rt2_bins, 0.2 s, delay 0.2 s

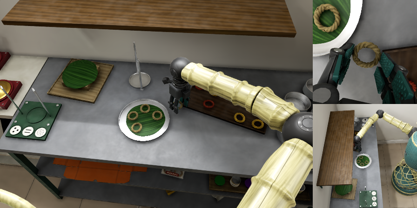R 814 -175 63, 1 0 -100, 72 -69 1, 51. Base. Camera 106 -189 958, 61 10 -78, 12 -99 -4

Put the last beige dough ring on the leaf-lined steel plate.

0 103 153 126 128 127 123 140 128 128 128
